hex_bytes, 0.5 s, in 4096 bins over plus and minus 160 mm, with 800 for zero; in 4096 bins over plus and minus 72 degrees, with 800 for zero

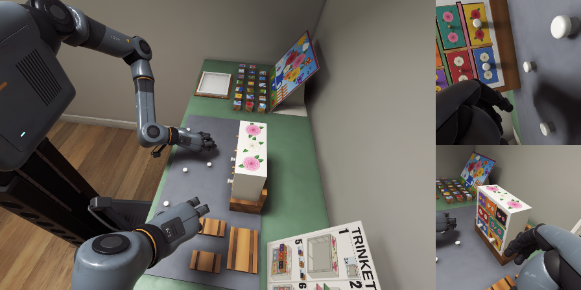R -85 479 183, -18 91 38, 90 -1 44, 74, tips 17 1 124, 28 92 125, 6 92 125, -13 40 66. L -42 641 556, 46 52 72, -85 3 52, 55, tips 17 -3 125, 28 -93 127, 6 -58 110, -13 -40 67. Base. Camera 719, 1 77 64, 100 -2 0

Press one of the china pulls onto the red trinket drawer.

8008008008008008003AA8008008008008008008008008008008008008008008008008008000007FF83A7F37FD7B47E88006A9811800800800800800800
